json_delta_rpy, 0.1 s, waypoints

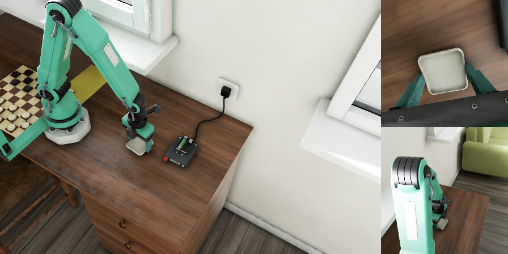R 290 70 27, 0 0 -100, 99 -11 0, 75. Camera 766 -499 1044, -27 56 -78, 86 50 6

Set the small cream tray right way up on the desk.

{"arm": {"position": {"x": 34.1, "y": -21.5, "z": 34.0}, "rotation": {"roll": 0.0, "pitch": 0.2, "yaw": 0.1}, "grip": 0.63}}
